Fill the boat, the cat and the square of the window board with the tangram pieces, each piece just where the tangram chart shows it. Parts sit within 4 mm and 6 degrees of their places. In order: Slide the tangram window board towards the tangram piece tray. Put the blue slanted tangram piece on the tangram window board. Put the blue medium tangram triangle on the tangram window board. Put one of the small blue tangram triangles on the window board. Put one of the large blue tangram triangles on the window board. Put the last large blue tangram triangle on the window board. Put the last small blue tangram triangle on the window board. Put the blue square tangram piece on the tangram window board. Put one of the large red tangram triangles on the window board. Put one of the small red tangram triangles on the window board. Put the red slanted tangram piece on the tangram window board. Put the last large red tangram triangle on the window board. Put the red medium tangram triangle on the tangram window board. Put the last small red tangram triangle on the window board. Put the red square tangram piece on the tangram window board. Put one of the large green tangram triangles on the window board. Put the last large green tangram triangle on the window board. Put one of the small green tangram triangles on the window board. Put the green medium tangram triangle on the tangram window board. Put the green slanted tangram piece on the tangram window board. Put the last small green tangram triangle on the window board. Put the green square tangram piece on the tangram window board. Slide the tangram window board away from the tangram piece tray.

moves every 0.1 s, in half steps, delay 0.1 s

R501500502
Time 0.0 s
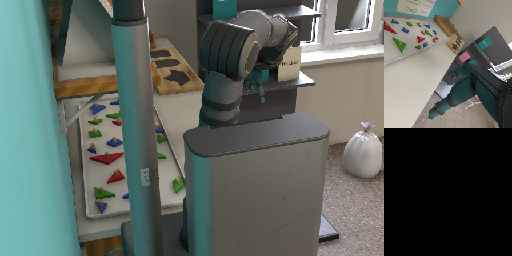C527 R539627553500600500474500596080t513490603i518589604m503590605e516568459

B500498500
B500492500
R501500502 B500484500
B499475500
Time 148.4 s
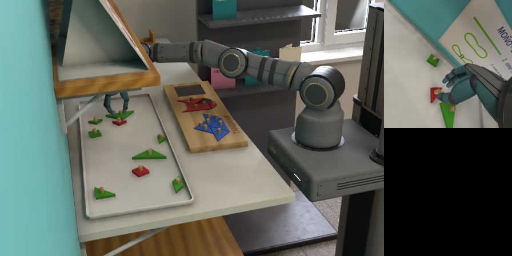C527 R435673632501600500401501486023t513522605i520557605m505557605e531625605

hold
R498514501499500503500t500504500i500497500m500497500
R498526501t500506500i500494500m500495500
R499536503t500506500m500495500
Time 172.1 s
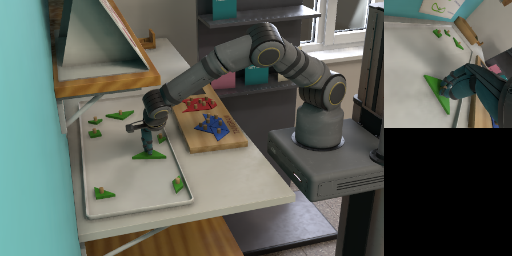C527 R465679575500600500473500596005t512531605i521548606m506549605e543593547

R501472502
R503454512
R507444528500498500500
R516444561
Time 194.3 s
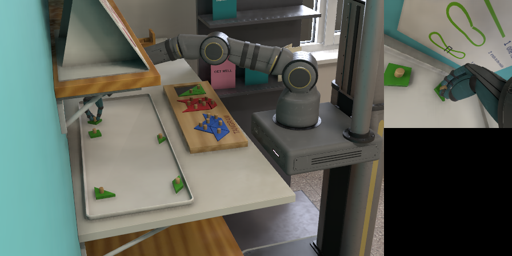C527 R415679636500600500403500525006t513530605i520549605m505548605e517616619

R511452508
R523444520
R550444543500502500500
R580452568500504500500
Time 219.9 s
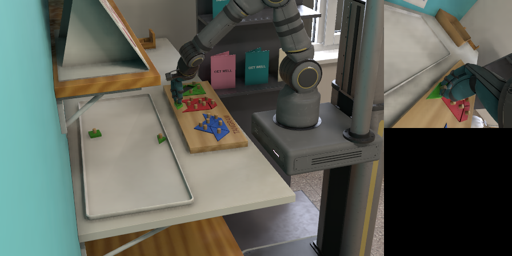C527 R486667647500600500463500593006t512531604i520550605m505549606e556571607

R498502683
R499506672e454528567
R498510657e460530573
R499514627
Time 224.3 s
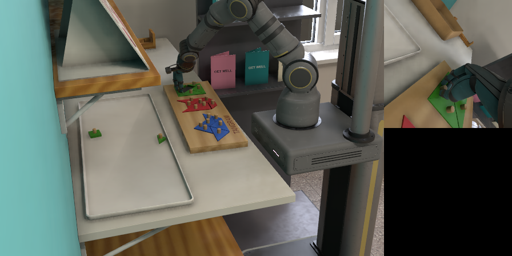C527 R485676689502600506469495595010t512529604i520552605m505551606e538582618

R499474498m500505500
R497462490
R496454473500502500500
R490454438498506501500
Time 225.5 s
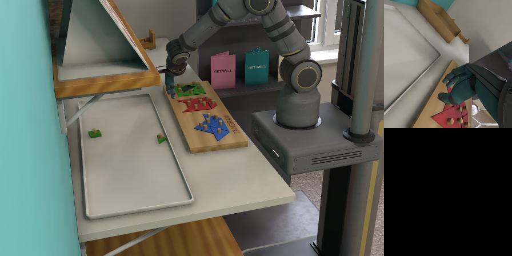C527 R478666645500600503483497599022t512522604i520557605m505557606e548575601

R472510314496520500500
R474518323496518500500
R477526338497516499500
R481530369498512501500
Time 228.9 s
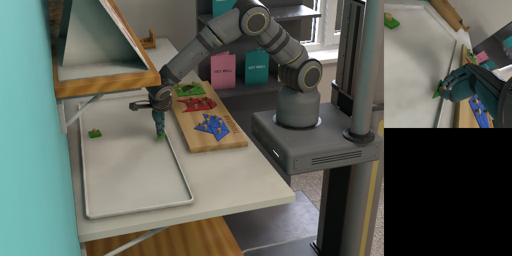C527 R472674601500600500500500600006t513529604i520549605m505546605e539585586

R518454591
R523468626
R529480651
R533488664500498500500
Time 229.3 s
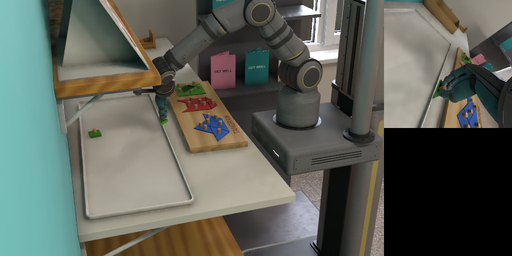C527 R475667618500600500500500600006t513529604i520549605m505546605e544579593

R534494670
R535498672
R535498672
R535500672
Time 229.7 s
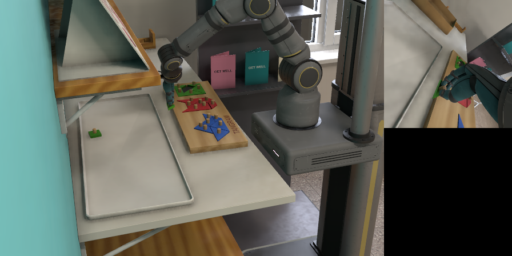C527 R480667644500600500499500600006t513529604i520549605m505546605e546576601

R535500672
R535502672
R534502670
R533506660
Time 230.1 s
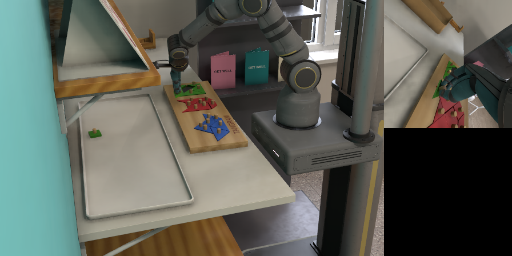C527 R485667670501600499499501600006t513529604i520549605m505546605e544577609

R529510646e481522567
R524514619501498502500
R518514591
R513512558
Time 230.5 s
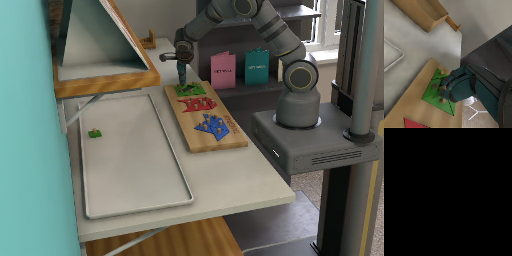C527 R489669689500600499498501600006t513529604i520549605m505546605e541580617

R507506532
R503504514
hold
R499500503
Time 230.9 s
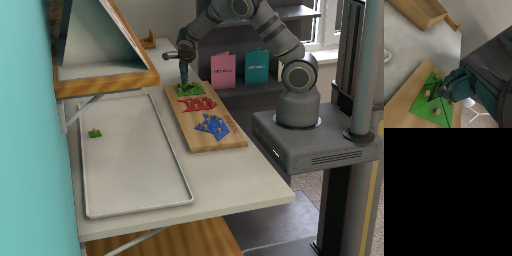C527 R490670694500600500498500600006t513529604i520549605m505546605e540582621

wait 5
R499500498
hold
hold
R499500498
hold
hold
R501504497499498498500
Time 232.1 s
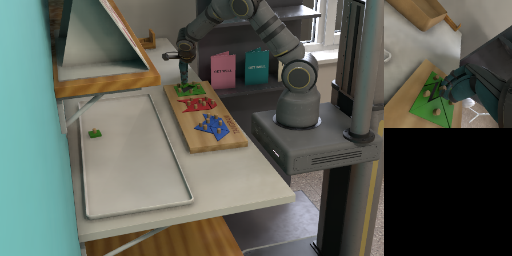C527 R490670694500600500498500600006t513529604i520549605m505546605e540582621

R503508496
R503516496499496498500
R501520497
R500522500
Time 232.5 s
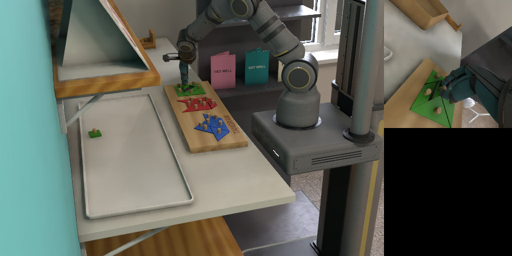C527 R490671694501600499497501600006t513529604i520549605m505546605e540582621

R500520500
R500518500
R500514500
R499510498
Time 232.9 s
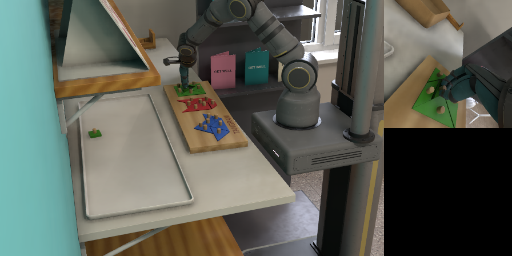C527 R490675694501600499496501600006t513529604i520549605m505546605e538583621

R498506496
R499504494
hold
hold
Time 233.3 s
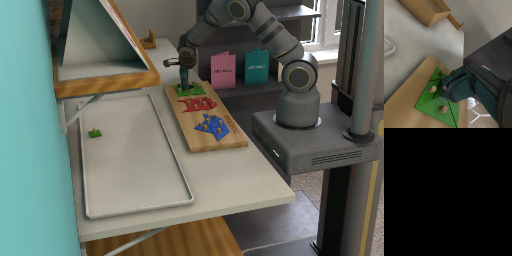C527 R490676693501600499496501600006t513529604i520549605m505546605e538584621

R499502498500498500500
hold
hold
hold
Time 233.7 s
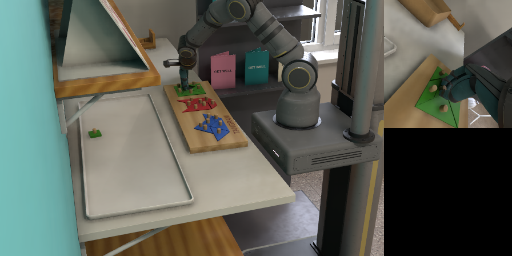C527 R490676693501600499495501600006t513529604i520549605m505546605e538584621

hold
Rt500501500i500499500
Rt500499500i500499500
Ri500501500m500501500
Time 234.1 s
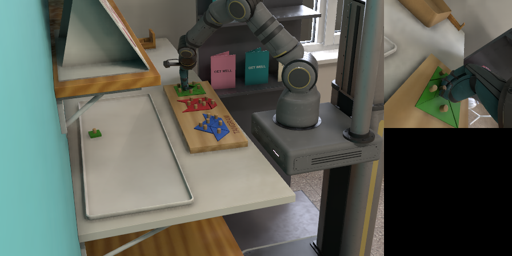C527 R490676693501600499495501600007t513528604i520549605m505546605e538584621

Rt500498500i500502500m500502500
Rt500498500i500503500m500503500
R500498500t500497500i500503500m500504500
R500488500t500495500i500506500m500509500
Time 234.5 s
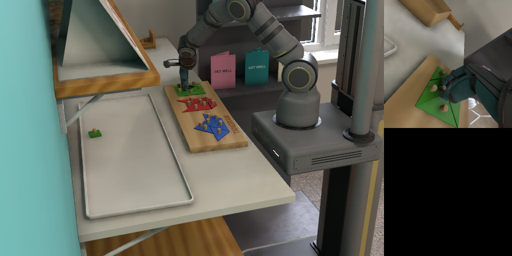C527 R490676693501600499495501600011t513527604i520552605m505548605e538584621

R499474498
R491460491500498500500
R481452478500492500500
R454456451500480500500
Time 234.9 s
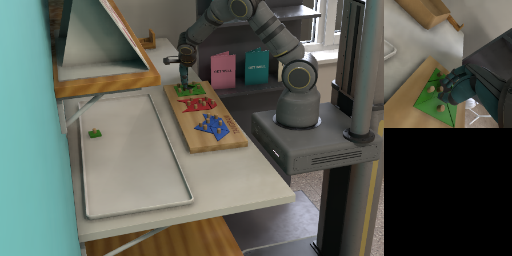C527 R489671692501600499494501600022t513522604i520557605m506557605e540582620

R429462423500468500500
R401474392500456500500
R384482372500448500500
R374490359500444500500
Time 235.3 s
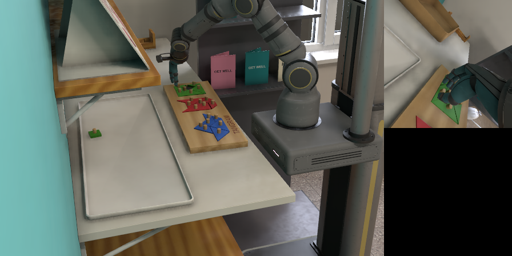C527 R479667681501600500478501598022t513522604i520557605m506557605e542580617

R369494353500440500500
R368498351500440500500
R366500352501440502500
R366500352499440503500
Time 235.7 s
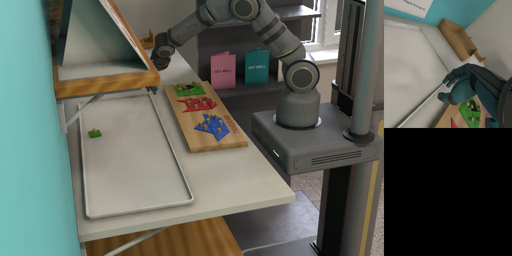C527 R457666656501600500446500584022t513522604i520557605m506557605e538582611

R368502351499440503500
R368504351498440501500
R369508354500440500500
R376516363501444502500
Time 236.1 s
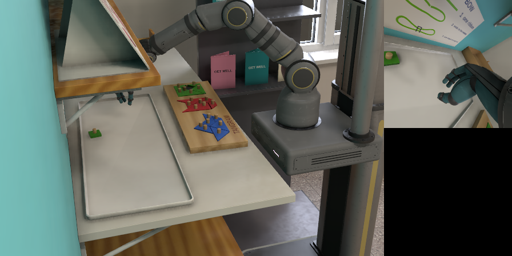C527 R437666633501600501423500563022t513522604i520557605m505557605e530589609

R388524374499448503500
R409530400499458503500
R432530424499468503500
R455524453499480503500
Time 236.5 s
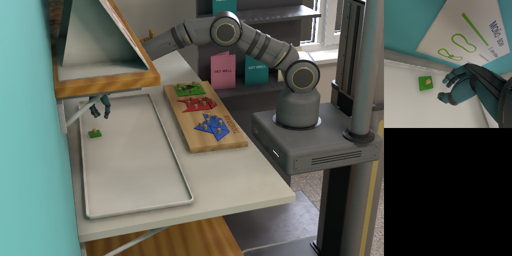C527 R421670616501600501410500543022t513522604i520557605m506557605e521601607

R473516473499488503500
R487508486
hold
hold
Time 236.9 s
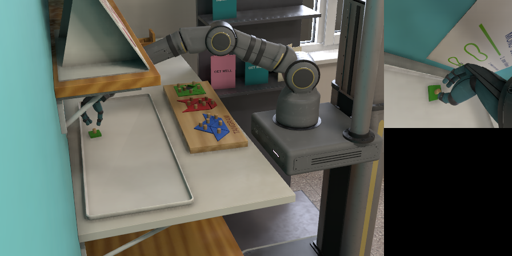C527 R418672612500600501407500538022t513522604i520557605m506557605e519605607

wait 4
R501500502
hold
hold
hold
R500512504t500505500i500495500m500495500
R501526506499500498500
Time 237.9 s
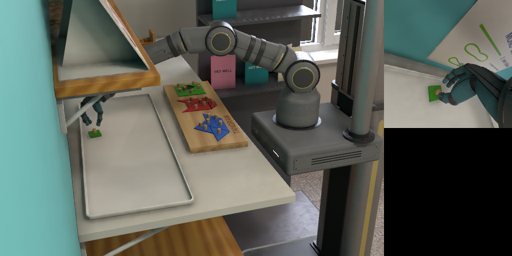C527 R418673612499600501407499538022t513522604i520557605m506557605e519605607

R501536506i500495500
R502534504t500504500i500495500m500495500
R501524502t500503500i500495500m500495500
Rt500503500i500494500m500495500
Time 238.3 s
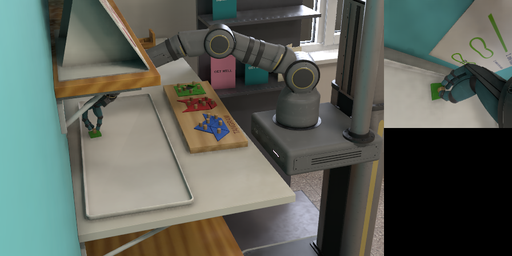C527 R418678613500600500407500538009t513528604i520550606m506549605e518608607

Rt500504500i500494500m500495500
Rt500501500i500499500m500499500
R500502500i499499499
hold
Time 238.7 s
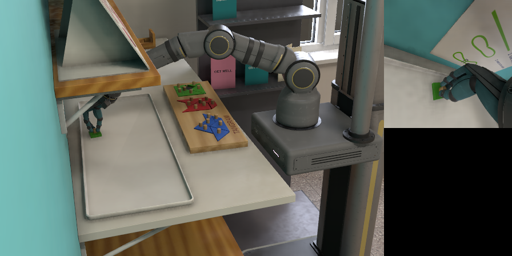C527 R418678613500600500407500538006t513528605i521547606m506547606e518608607

Rt501502499
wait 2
R501486502
R501470502
R507452510500502500500
